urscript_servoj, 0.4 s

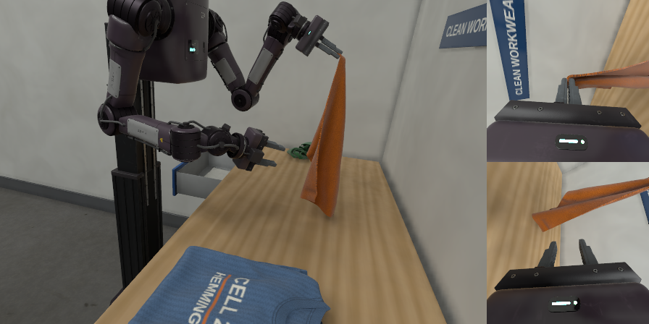R joints -22 -7 19 116 -66 -17 -75, 437 -102 1086, 67 67 -30, 35 7 93, 44. L joints 30 3 -14 127 -46 -96 -27, 563 107 1377, 88 0 -47, -47 -8 -88, 3. Torso joints 941. Base. Camera 554 -921 1372, -24 90 -36, 96 28 7
servoj([-0.3920, -0.1163, 0.3361, 2.0217, -1.1519, -0.3030, -1.3156]) # right
rq_move(154) # right
servoj([0.5223, 0.0560, -0.2379, 2.2084, -0.8002, -1.6785, -0.4629]) # left
rq_move(249) # left
set_torso([0.941])
set_base([0.000, 0.000, 0.0000])

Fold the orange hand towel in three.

servoj([-0.3758, -0.1131, 0.3584, 2.0105, -1.1920, -0.2824, -1.1912]) # right
servoj([0.5261, 0.1136, -0.2887, 2.2122, -0.6286, -1.6645, -0.2684]) # left
rq_move(255) # left
set_base([0.000, 0.000, -0.0002])
